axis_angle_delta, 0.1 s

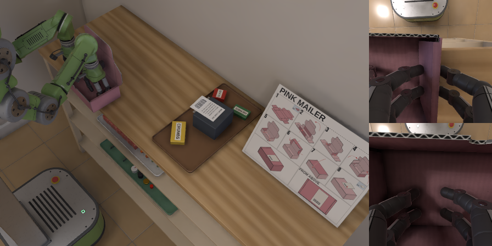R 440 -43 878, 1 0 -100, 1 100 0, 30, tips 18 -23 146, 18 23 146, -18 23 146, -18 -23 146. L 434 95 900, -1 -3 -100, 7 100 -3, 18, tips 18 17 144, 18 -17 144, -18 -17 144, -18 17 144. Base. Camera -74 -1092 2110, 42 43 -80, 71 -70 0

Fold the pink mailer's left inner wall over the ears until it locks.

right position: -0.4 -0.2 -0.9; rotation: -0.72 0.69 0.04 0.6; gripper: 3.8; thumb: 0.0 0.0 0.0; index: 0.0 0.8 0.2; middle: 0.0 0.0 0.0; ring: 0.0 -0.2 0.2
left position: 0.1 0.4 -0.1; rotation: -1.00 0.01 0.00 4.3; gripper: 0.0; thumb: 0.0 -1.4 -0.4; index: 0.0 1.4 -0.4; middle: 0.0 1.5 -0.5; ring: 0.0 -1.9 -0.7
base: 0.0 0.0 0.0
